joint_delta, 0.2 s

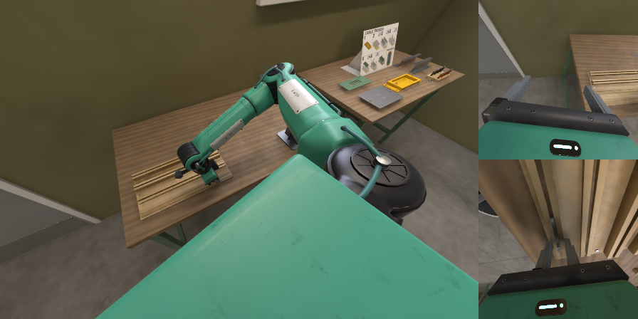R joints 83 37 -113 117 -107 87 6, 438 -197 19, -6 -31 -95, 98 -20 1, 26. L joints 20 50 7 129 -120 85 7, 555 357 299, 73 -28 -63, -40 -92 -5, 110. Torso joints 718. Base. Head -41 54. Camera 110 -47 632, 45 -39 -81, -65 -76 0

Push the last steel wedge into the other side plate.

R500499500499501501499476 L500500500500500500500500 B500500500
